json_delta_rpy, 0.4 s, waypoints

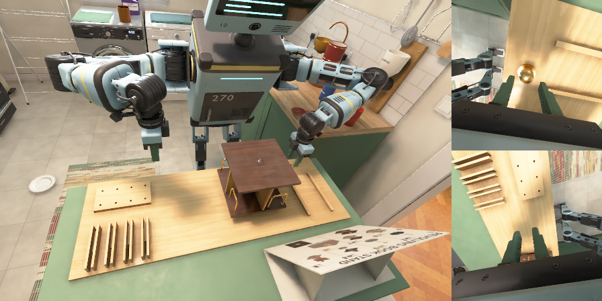R 402 -338 260, 1 0 -100, -100 1 -1, 22. L 339 244 77, 0 0 -100, 100 0 0, 46. Base. Camera 880 -309 749, -66 27 -70, 25 96 13

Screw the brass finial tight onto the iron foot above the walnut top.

{"right": {"position": {"x": 0.4, "y": -0.1, "z": 0.2}}, "left": {"position": {"x": -0.2, "y": 0.6, "z": -40.2}, "rotation": {"roll": 0.0, "pitch": 0.0, "yaw": -0.2}}}
